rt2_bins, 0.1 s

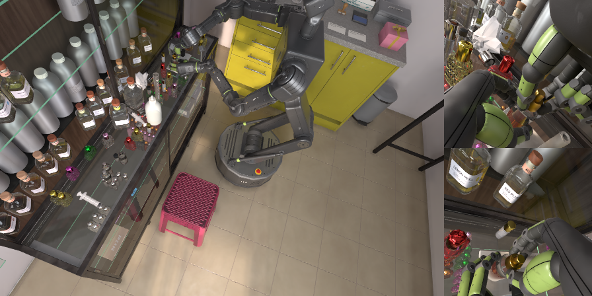R 618 -54 85, 1 0 -100, 79 -61 1, 15, tips 15 32 124, 24 63 125, 6 59 124, -10 41 58, -21 40 52. L 619 -51 46, 70 -58 -42, -63 -77 1, 28, tips 16 -25 124, 23 -67 125, 6 -69 125, -10 -43 56, -22 -42 50. Base. Camera 313 1059 1142, -5 -50 -86, -97 -18 16

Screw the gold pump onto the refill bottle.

0 128 128 128 128 129 99 254 128 128 128 128 128 128 128 128 128 128 128 128 128 128 128 128 128 128 128 128 128 221 128 128 128 128 128 128 128 128 128 128 128 128 128 128 128 128 128 128
